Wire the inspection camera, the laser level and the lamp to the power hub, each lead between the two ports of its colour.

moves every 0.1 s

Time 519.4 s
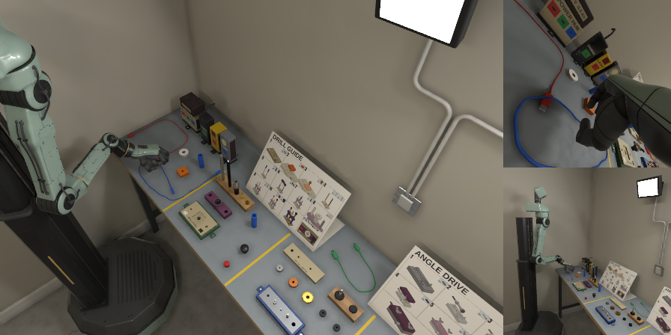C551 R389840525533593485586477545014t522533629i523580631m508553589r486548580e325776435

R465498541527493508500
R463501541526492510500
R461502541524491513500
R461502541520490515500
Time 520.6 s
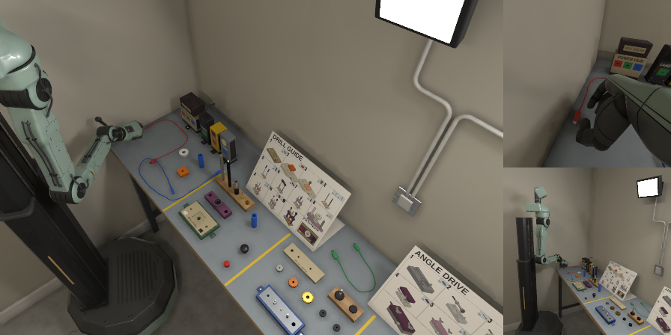C551 R344841577469587539578499563014t522533629i523580631m508553589r486548580e331778447

R492502512501498503500
R496502507
R498502502
hold
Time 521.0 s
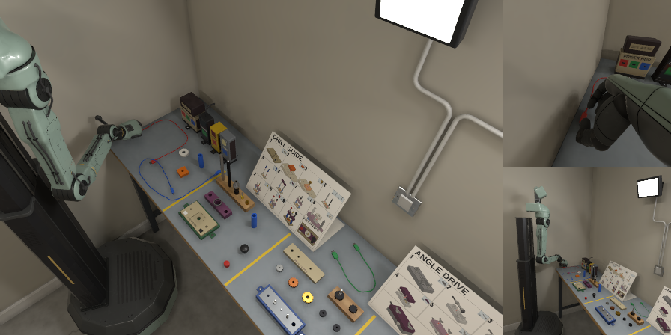C551 R343842579467586539577500564014t522533629i523580631m508553589r486548580e331779450

R500500500
R500500501
hold
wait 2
R496502503
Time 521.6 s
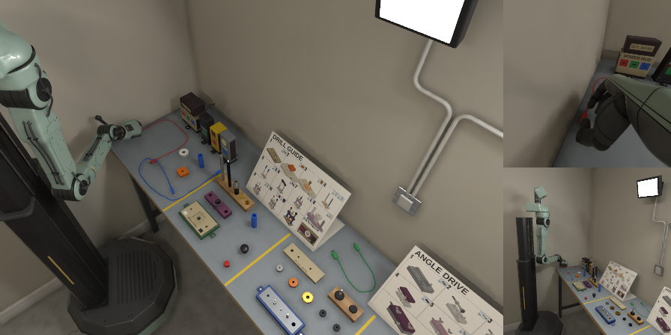C551 R343842579467586539577500564014t522533629i523580631m508553589r486548580e331779451

R492505506
R489507508500499500500
R488509508
R491510506
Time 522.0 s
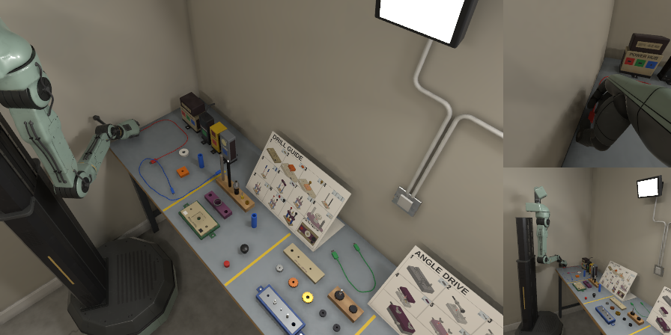C551 R338845583467586539576500565014t522533629i523580631m508553589r486548580e332779454

R494510504
R498509502
R500507501
R500506500
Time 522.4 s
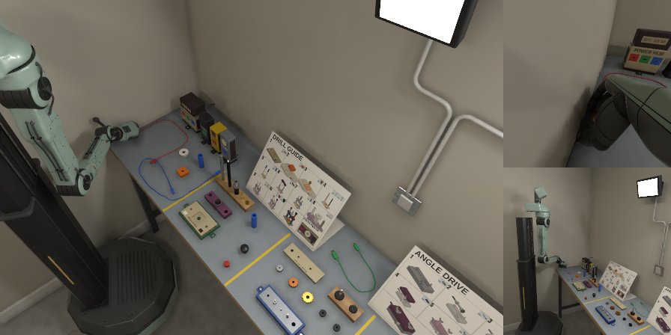C551 R337849584467586539576500565014t522533629i523580631m508553589r486548580e332779456

R500504500
R500503499
R501501499
R503500497
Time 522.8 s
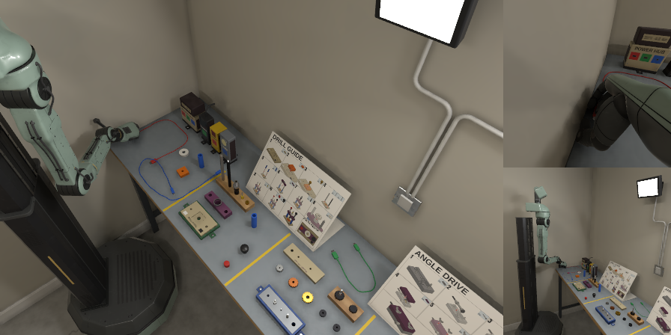C551 R337850584467586539576500565014t522533629i523580631m508553589r486548580e332779456

R504500495
R506500494
R508500493
R509500492
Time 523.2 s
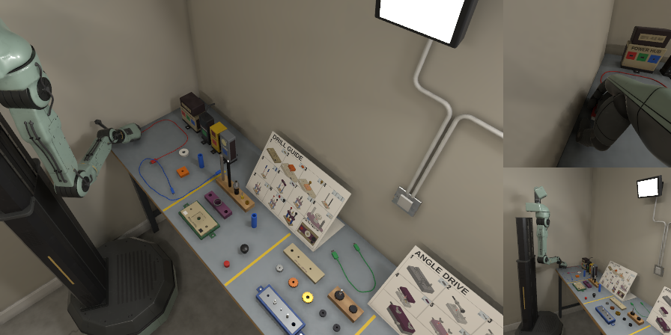C551 R339850581467586539576500565014t522533629i523580631m508553589r486548580e332779454

R510500491
R511500490
R511500490
R510500491
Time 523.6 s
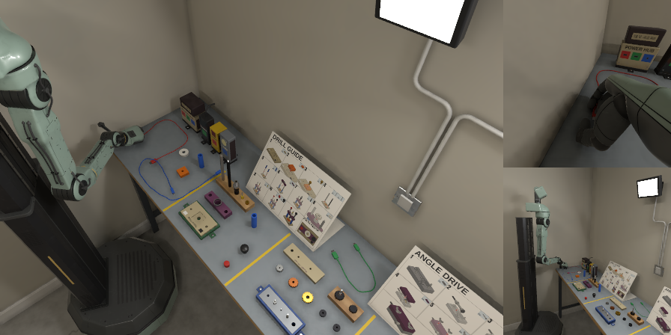C551 R344850577467586539576500565014t522533629i523580631m508553589r486548580e331779450

R510500491
R509499491
R508497493
R504492497
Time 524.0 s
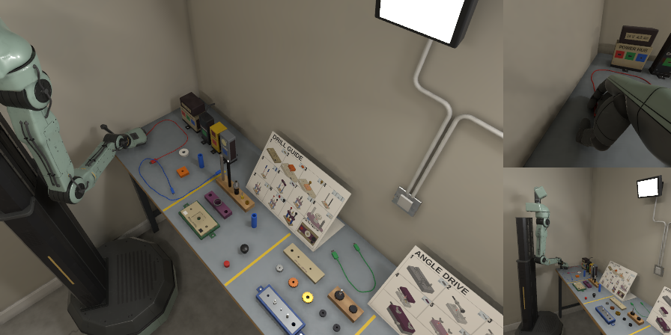C551 R348849573467586539576500565014t522533629i523580631m508553589r486548580e329778448

R500490500
R499494501
hold
R500499500
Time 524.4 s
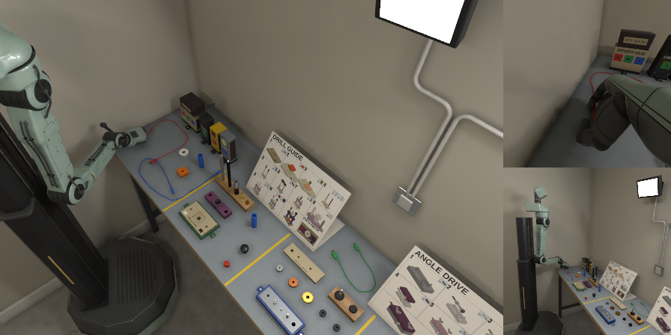C551 R348847573467586539576500565014t522533629i523580631m508553589r486548580e329778447

hold
R500500500500499500500
R500498500501495497500
R501496501502490494500
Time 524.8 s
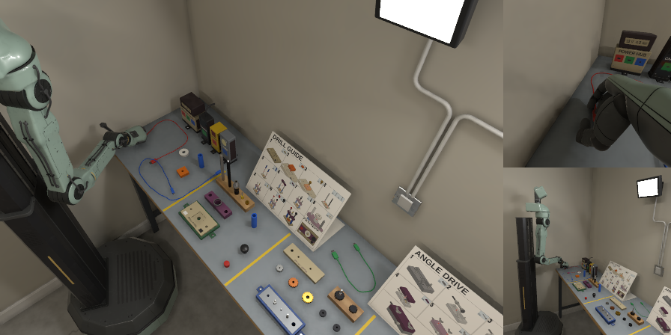C551 R348846573467586539574498567014t522533629i523580631m508553589r486548580e329778447

R502496502502487492500
R503496502502485492500
R503496502503485492500
R504497502503485491500
